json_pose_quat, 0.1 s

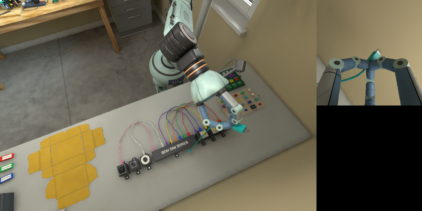R 656 -172 646, 91 20 -35, 35 -81 46, 0, tips 0 -9 133, 6 3 131, -6 7 134. Base. Camera 705 -377 1019, -42 13 -90, 38 92 -4
{"arm": {"position": [0.656, -0.172, 0.646], "rotation": [0.085, 0.768, 0.293, 0.563], "gripper": 0.000, "thumb": [0.000, -0.009, 0.133], "index": [0.006, 0.003, 0.131], "middle": [-0.006, 0.007, 0.134]}, "base": [0.000, 0.000, 0.000]}

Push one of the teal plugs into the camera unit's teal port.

{"arm": {"gripper": 0.001, "thumb": [0.000, 0.004, 0.123], "index": [-0.007, -0.004, 0.119], "middle": [0.010, -0.006, 0.118]}}
